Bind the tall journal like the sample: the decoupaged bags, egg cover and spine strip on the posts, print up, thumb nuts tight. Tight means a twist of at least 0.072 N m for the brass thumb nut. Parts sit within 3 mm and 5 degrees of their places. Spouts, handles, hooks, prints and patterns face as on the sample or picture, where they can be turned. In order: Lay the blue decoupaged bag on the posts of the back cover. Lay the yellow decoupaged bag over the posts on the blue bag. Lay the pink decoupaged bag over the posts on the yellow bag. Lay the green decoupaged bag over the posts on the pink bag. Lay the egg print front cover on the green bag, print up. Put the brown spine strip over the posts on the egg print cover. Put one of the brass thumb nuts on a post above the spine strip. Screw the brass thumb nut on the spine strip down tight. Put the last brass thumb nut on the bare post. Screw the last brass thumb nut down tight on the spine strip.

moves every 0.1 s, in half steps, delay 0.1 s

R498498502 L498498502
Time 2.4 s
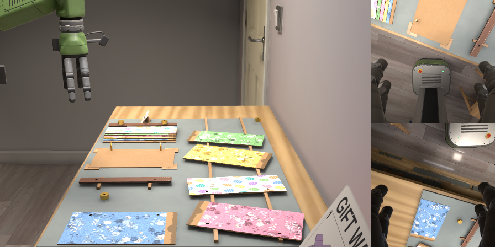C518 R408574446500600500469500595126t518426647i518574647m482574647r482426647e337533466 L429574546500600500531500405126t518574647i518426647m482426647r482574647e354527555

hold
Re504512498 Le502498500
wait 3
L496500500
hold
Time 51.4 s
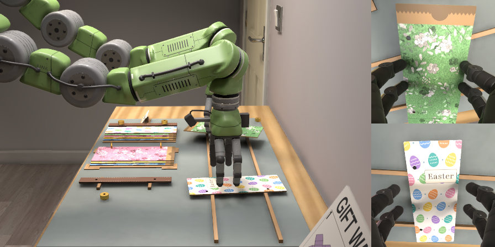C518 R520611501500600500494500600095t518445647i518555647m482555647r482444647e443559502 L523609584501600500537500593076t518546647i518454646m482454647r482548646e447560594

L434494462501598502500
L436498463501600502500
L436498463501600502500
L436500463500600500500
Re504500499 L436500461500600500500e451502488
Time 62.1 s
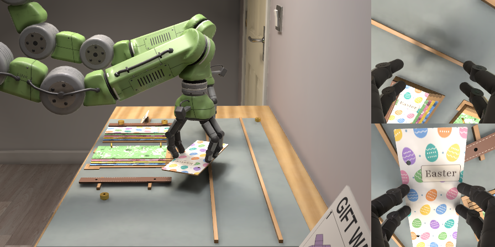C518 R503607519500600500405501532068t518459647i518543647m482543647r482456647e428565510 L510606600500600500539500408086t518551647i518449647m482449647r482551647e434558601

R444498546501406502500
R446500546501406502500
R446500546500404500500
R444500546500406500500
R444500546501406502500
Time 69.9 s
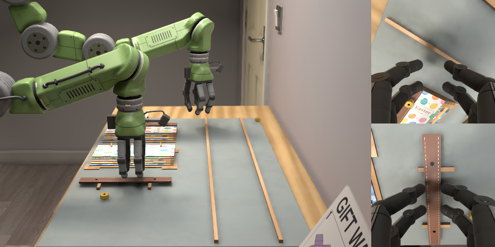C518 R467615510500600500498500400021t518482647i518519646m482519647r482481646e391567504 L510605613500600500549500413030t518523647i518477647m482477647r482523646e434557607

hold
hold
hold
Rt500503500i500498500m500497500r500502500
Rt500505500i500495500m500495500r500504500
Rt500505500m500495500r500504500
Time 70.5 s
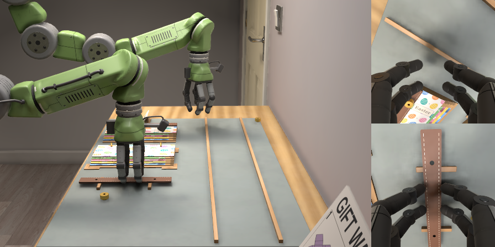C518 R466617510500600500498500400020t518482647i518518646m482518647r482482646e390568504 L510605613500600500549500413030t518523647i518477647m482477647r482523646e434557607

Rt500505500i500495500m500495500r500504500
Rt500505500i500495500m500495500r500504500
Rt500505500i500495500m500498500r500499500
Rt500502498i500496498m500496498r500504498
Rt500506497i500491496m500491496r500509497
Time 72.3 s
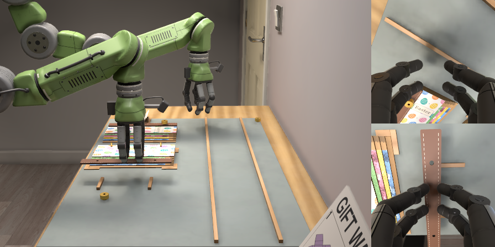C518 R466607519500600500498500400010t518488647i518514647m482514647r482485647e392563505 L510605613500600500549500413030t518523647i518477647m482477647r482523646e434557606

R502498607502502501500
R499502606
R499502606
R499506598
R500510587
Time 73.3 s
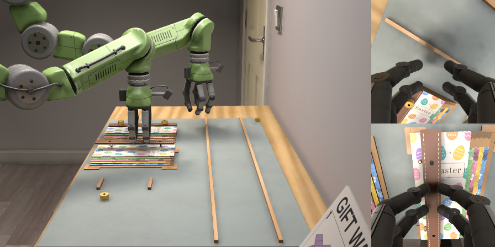C518 R467611560499600500498500400010t518488647i518514647m482514647r482485647e404565520 L510606613500600500549500413030t518523647i518477647m482477647r482523646e434557606

hold
hold
R499500513499500498500
R500500523
R499502521
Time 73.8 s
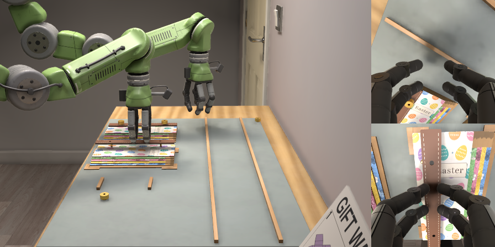C518 R467611561500600500497500400010t518488647i518514647m482514647r482485647e404566520 L510605613500600500549500413030t518523647i518477647m482477647r482523646e434557607

R499504513
R497506505
R498506501
hold
hold
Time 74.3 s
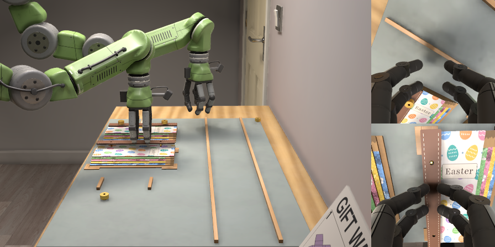C518 R468612564500600500498500400010t518488647i518514647m482514647r482485647e405566522 L510605613500600500549500413030t518523647i518477647m482477647r482523646e434557607

hold
R498502501
R498506501
R498508499500498500500
R499508498
R499506498
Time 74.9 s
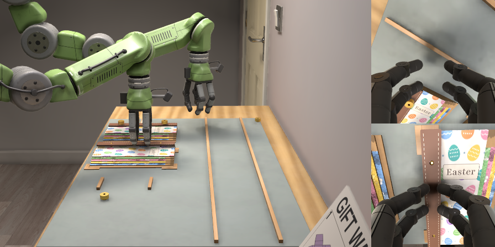C518 R468614564500600500498500400010t518488647i518514647m482514647r482485647e405567522 L510606613500600500549500413030t518523647i518477647m482477647r482523646e434557606

hold
R498500499
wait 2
R498500499t500508496i500488495m500487495r500512495
R498502499t500502498i500495497m500495497r500506497
R498500499t500495499i500503499m500503499r500498499
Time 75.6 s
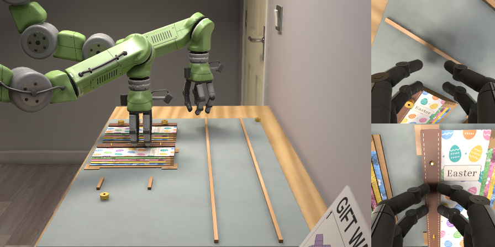C518 R468615564500600500498500400010t518488647i518514647m482514647r482485647e405567522 L510606613500600500549500413030t518523647i518477647m482477647r482523646e434557606

Rt500492500i500506500m500506500r500495500
R498494499i500507500m500507500r500495500
R498490499
Ri500502500m500502500
hold
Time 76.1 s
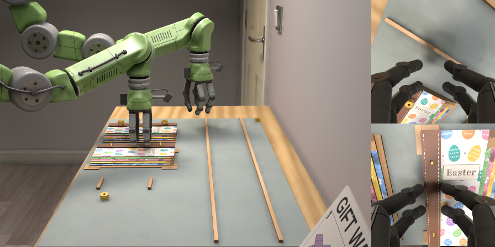C518 R468614564500600500498500400024t518480646i518520646m482520646r482480646e405567522 L510605613500600500549500413030t518523647i518477647m482477647r482523646e434557607

R499498498
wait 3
R498482499t500497500i500503500m500503500r500497500
R498466494500502500500
R498462468501508502500t500497500i500503500m500503500
R497468435501514502500
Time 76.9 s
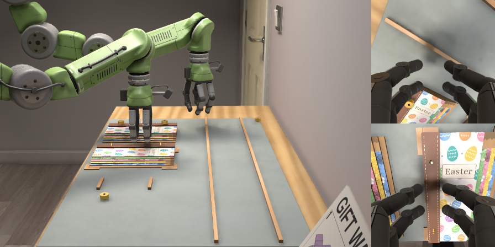C518 R468612564500600500498500400027t518479647i518521646m482521646r482479646e405565522 L510606613500600500549500413030t518523647i518477647m482477647r482523646e434557607

R497482410501520502500
R497492395503522503500
R497498389501524504500
R495500389501524504500
R496500391501524504500
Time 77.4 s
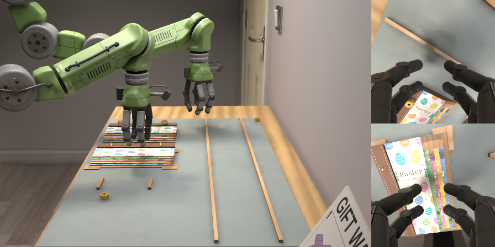C518 R467606541498600502480502402031t518477647i518523646m482523646r482477646e399564512 L510605613500600500549500413030t518523647i518477647m482477647r482523646e434557607

R496500391499524504500
R495500389499524504500
R497500389499524502500
R498500391499524502500
R496500391499524504500
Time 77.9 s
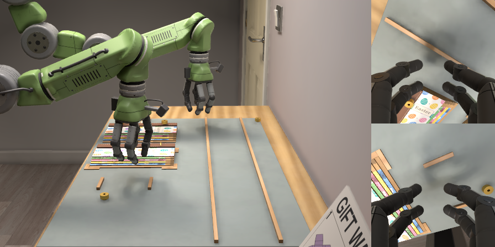C518 R467606512496600505459502409031t518476647i518523646m482523646r482477646e395563504 L510605613500600500549500413030t518523647i518477647m482477647r482523646e434557607

R495500389499526504500
R496500391499524504500
R498500399499522504500
R499498409499520502500
R497498428498516501500
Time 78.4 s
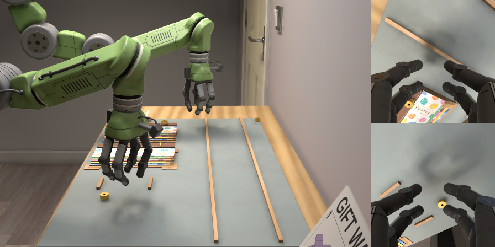C518 R466606484493600507440501420031t518476647i518523646m482523646r482477646e397560498 L510605613500600500549500413030t518523647i518477647m482477647r482523646e434557607

R497500451498510501500
R496500476498506501500
R498498494498502501500
hold
hold
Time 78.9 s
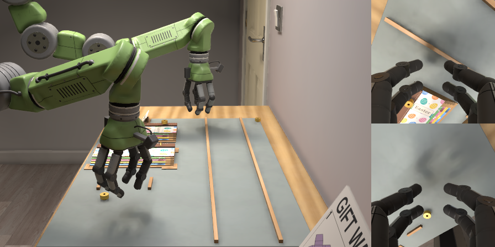C518 R466606473493599507433500426031t518476647i518523646m482523646r482477646e399560495 L510605613500600500549500413030t518523647i518477647m482477647r482523646e434557607

hold
hold
hold
R496500501
hold
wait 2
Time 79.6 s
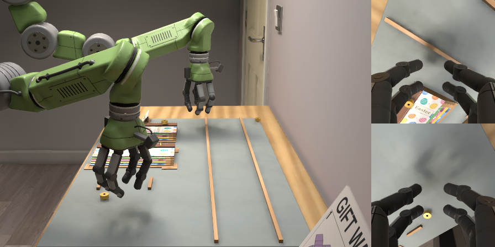C518 R466607473492600506433500425031t518476647i518523646m482523646r482477646e399560495 L510605613500600500549500413030t518523647i518477647m482477647r482523646e434557606

B500504498
B499514490
B497529480
B497543471
B496552465
B496555462
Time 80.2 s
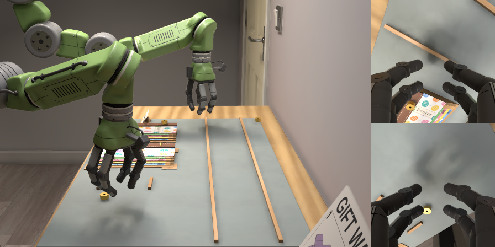C518 R461607477493599507430500429031t518476647i518523646m482523646r482477646e396560504 L512605614500600501544501410030t518523647i518477647m482477647r482523646e436557613

B496553464
B497546469
B498534476
B499519485
hold
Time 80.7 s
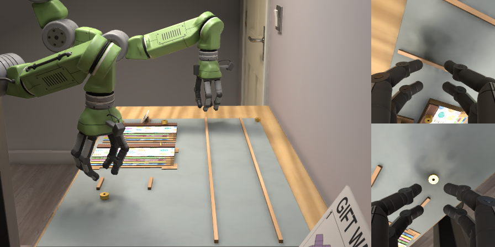C518 R451606493494600507422499437031t518476647i518523646m482523646r482477646e389560525 L518606623500600499533500406030t518523647i518477647m482477647r482523646e443557629

hold
hold
hold
hold
hold
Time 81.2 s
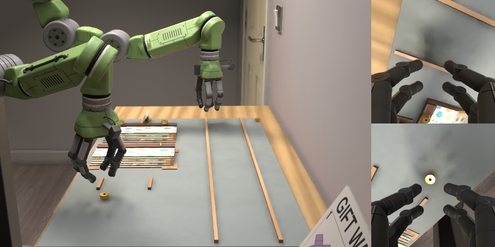C518 R450607492494599508421500439031t518476647i518523646m482523646r482477646e389560526 L518605621500600500532500405030t518523647i518477647m482477647r482523646e443557630

hold
hold
hold
R498514501
R498528505
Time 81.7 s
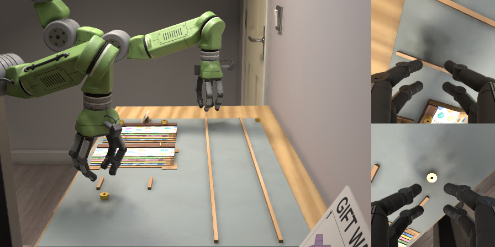C518 R450607493494600508421500439031t518476647i518523646m482523646r482477646e389560527 L518606623500600500532500405030t518523647i518477647m482477647r482523646e443557630

R498542505
R498550505
R499544503
R498530501
R498514501
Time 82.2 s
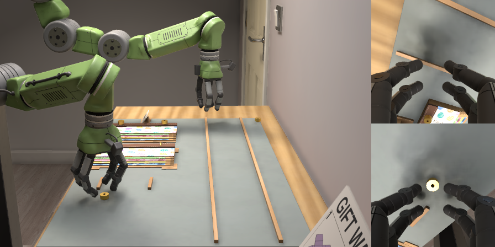C518 R450617494493599508421500439031t518476647i518523646m482523646r482477646e388566527 L518605622500600500532500405030t518523647i518477647m482477647r482523646e443557630

R498504501
hold
hold
Rt500506500i500495500m500495500r500505500
Rt500510500i500490500m500490500r500510500
Rt500503499i500495499m500495499r500505499
